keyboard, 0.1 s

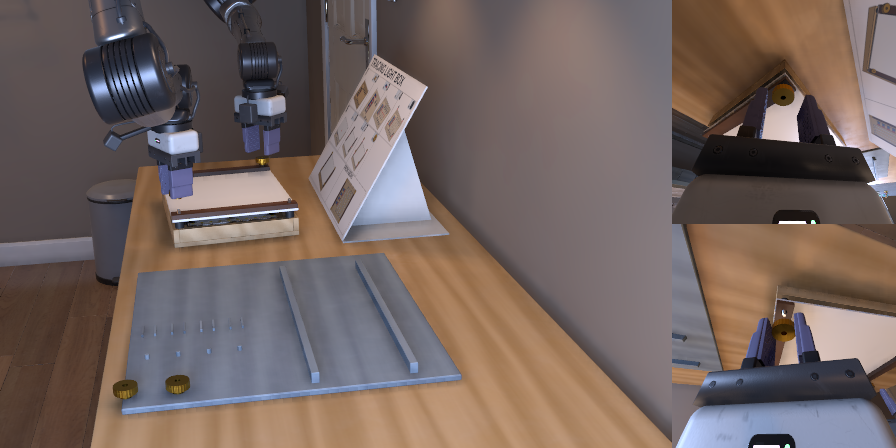R -283 416 1491, -1 100 0, -57 0 82, 26. L -162 420 1804, 0 100 0, 83 0 -56, 39. Base. Camera 521, -1 31 95, 100 3 0

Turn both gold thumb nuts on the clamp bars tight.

R> f4 x26 L> f3
